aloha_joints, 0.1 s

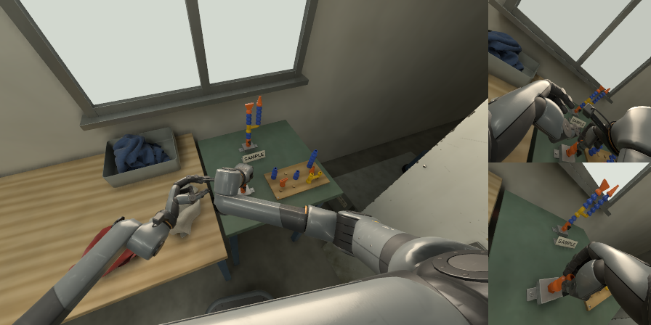R joints 28 22 -62 90 -7 -91 94, 544 -81 893, 3 -12 -99, 86 -50 9, 8, tips 17 35 123, 25 59 125, 6 61 126, -14 43 57. L joints -6 45 -28 108 -163 -3 -78, 488 68 995, 34 -92 -18, -94 -35 0, 33, tips 17 -22 124, 26 -72 125, 6 -72 125, -13 -40 67. Torso joints 793. Base. Head -10 51. Camera 125 -13 1543, 62 -11 -78, -17 -98 0
[-0.108, 0.785, -0.496, 1.884, -2.839, -0.049, -1.362, 0.34, 0.017, -0.022, 0.124, 0.026, -0.072, 0.125, 0.006, -0.072, 0.125, -0.013, -0.040, 0.067, 0.487, 0.382, -1.079, 1.568, -0.124, -1.596, 1.636, 0.09, 0.017, 0.035, 0.123, 0.025, 0.059, 0.125, 0.006, 0.061, 0.126, -0.014, 0.043, 0.057, 0.793, 0.000, 0.000, 0.000, -0.175, 0.888]

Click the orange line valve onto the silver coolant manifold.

[-0.106, 0.785, -0.497, 1.882, -2.839, -0.049, -1.361, 0.35, 0.017, -0.022, 0.124, 0.025, -0.072, 0.125, 0.006, -0.072, 0.125, -0.013, -0.040, 0.067, 0.482, 0.377, -1.085, 1.544, -0.129, -1.574, 1.646, 0.00, 0.019, 0.054, 0.116, 0.024, 0.049, 0.121, 0.006, 0.047, 0.118, -0.013, 0.043, 0.057, 0.793, 0.000, 0.000, 0.000, -0.178, 0.888]
